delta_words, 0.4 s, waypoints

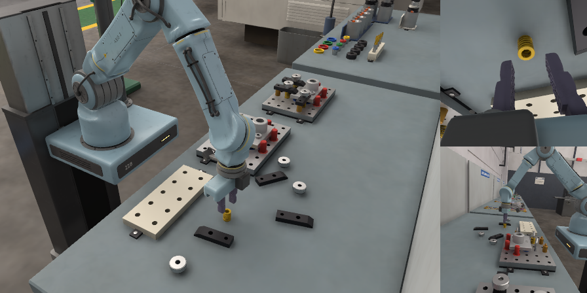R 30 610 677, 1 100 0, -63 1 -78, 33. Base. Camera 667, 0 56 83, 100 0 0

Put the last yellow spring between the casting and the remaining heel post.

R left 3 down 34 near 3 tipnear 1 B500500500
